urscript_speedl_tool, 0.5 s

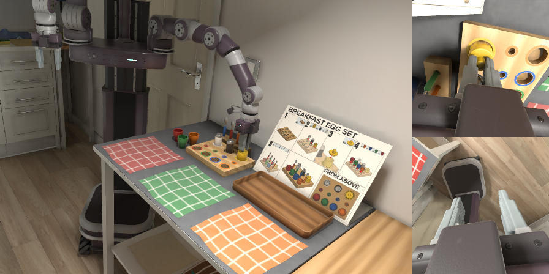R -571 358 1297, 1 100 0, -100 1 -6, 55. L 223 591 1235, 1 100 1, -76 1 -65, 13. Base. Camera 1474, 5 42 91, 99 -11 0

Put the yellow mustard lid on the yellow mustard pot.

speedl(in_tool([0.000, 0.000, 0.000, 0.00, 0.00, 0.00]), a=5) # right
rq_move(105) # right
speedl(in_tool([0.000, 0.000, 0.000, 0.00, 0.00, 0.00]), a=5) # left
rq_move(168) # left
set_base([0.000, 0.000, 0.000])
